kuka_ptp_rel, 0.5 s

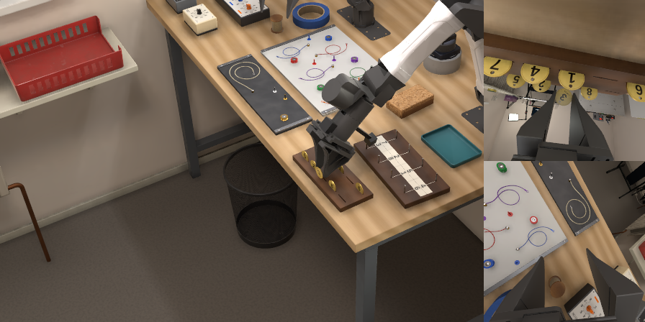R joints -32 -15 130 48 62 79, 335 -333 117, 47 26 -84, 86 -34 38, 75. L joints 11 17 115 2 97 7, 519 231 39, 72 -1 -69, 1 100 0, 29. Camera 1228 1436 1334, -29 -69 -67, -89 45 -8

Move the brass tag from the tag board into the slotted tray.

L: PTP_REL {A1 0.00, A2 -0.41, A3 2.20, A4 -3.07, A5 -0.01, A6 0.01}
L: GRIP(25.9)
